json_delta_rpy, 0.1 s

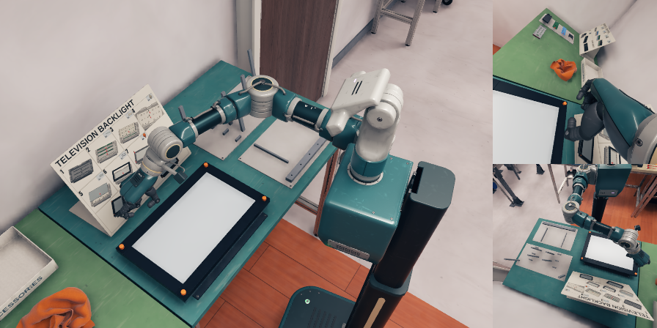R 591 187 184, 3 8 -100, 45 89 8, 26, tips 16 18 107, 16 75 108, 7 44 74, -10 40 66, -21 39 59. Base. Camera 29 692 1205, 28 -59 -76, -91 -42 -1

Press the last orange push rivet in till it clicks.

{"arm": {"grip": 0.28}}
